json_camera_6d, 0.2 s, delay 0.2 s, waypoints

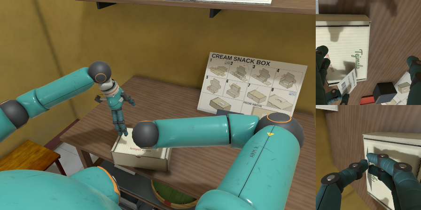R 8 110 757, 17 15 98, -11 99 -13, 0, tips 0 -7 144, 12 4 146, -12 5 146. L -119 48 820, 28 65 70, 19 -76 63, 126, tips 0 75 145, 12 -74 147, -12 -74 147. Base. Camera 676, -4 -80 -59
{"right": {"position": [0.008, 0.110, 0.757], "rotation": [0.980, 0.083, -0.180, -0.107, 0.986, -0.129], "gripper": 0.000, "thumb": [0.000, -0.007, 0.144], "index": [0.012, 0.004, 0.146], "middle": [-0.012, 0.005, 0.146]}, "left": {"position": [-0.119, 0.048, 0.820], "rotation": [-0.942, 0.045, 0.333, 0.185, -0.757, 0.627], "gripper": 0.126, "thumb": [0.000, 0.075, 0.145], "index": [0.012, -0.074, 0.147], "middle": [-0.012, -0.074, 0.147]}, "base": [0.000, 0.000, 0.000]}

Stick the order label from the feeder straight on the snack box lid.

{"right": {"position": [-0.023, 0.118, 0.769], "rotation": [0.981, 0.082, -0.175, -0.107, 0.985, -0.138], "gripper": 0.000, "thumb": [0.000, 0.015, 0.131], "index": [0.012, -0.014, 0.136], "middle": [-0.012, -0.016, 0.134]}, "left": {"position": [-0.119, 0.049, 0.820], "rotation": [-0.941, 0.040, 0.335, 0.190, -0.758, 0.624], "gripper": 0.126, "thumb": [0.000, 0.075, 0.145], "index": [0.012, -0.074, 0.147], "middle": [-0.012, -0.074, 0.147]}, "base": [0.000, 0.000, 0.000]}
